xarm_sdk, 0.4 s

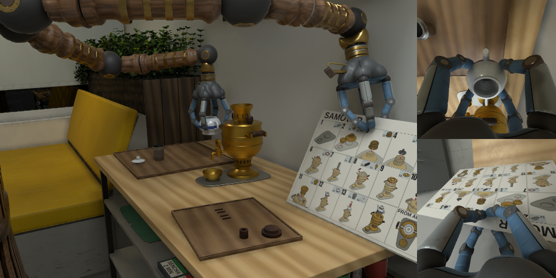R 875 -449 250, -5 -34 -94, 71 65 -27, 5, tips 0 -12 175, 15 -5 177, -1 13 175, -15 3 176. L 764 266 159, 0 0 -100, 73 68 0, 85, tips 0 52 178, 52 0 178, 0 -53 178, -52 0 178. Base. Camera 38 -1150 451, 44 87 -22, 89 -46 -4
right.set_servo_cartesian([874.7, -449.1, 250.3, -163.8, 12.1, 135.8])
right.set_gripper_position(22)
right.move_thumb(0.0, -11.8, 174.9)
right.move_index(14.8, -4.6, 176.6)
right.move_middle(-0.6, 12.8, 175.1)
right.move_ring(-15.1, 2.5, 176.4)
left.set_servo_cartesian([764.5, 265.8, 158.9, 179.9, 0.1, 133.0])
left.set_gripper_position(368)
left.move_thumb(0.0, 51.5, 177.9)
left.move_index(52.1, -0.3, 178.0)
left.move_middle(-0.3, -52.8, 177.9)
left.move_ring(-52.1, -0.5, 177.6)
base.move(0.0, 0.0, 0.0)

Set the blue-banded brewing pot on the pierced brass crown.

right.set_servo_cartesian([875.0, -419.1, 250.1, -164.0, 12.4, 135.6])
right.set_gripper_position(0)
right.move_thumb(0.0, -9.3, 173.5)
right.move_index(2.9, 4.4, 170.7)
right.move_middle(1.6, 4.9, 171.2)
right.move_ring(-4.1, -2.6, 171.4)
left.set_servo_cartesian([764.8, 250.2, 250.4, 180.0, 0.1, 133.5])
left.set_gripper_position(305)
left.move_thumb(0.0, 27.6, 169.8)
left.move_index(16.1, -3.1, 163.9)
left.move_middle(1.0, -15.6, 163.3)
left.move_ring(-16.1, -0.3, 163.6)
base.move(0.0, 0.1, 0.0)
